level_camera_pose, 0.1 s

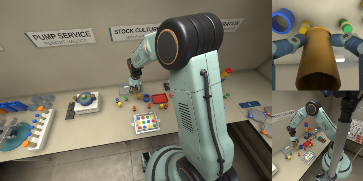R -7 612 439, -1 100 1, -91 -1 40, 39, tips 0 -27 146, 23 14 146, -24 14 146. Base. Head -9 54. Camera 769, 0 81 58, 100 0 0
R498653360499600501409499540039t500500500i500500500m500500500 B500500500 E500500

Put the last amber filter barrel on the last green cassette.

R512650358500600500411500546024t500507498i490493496m509495496
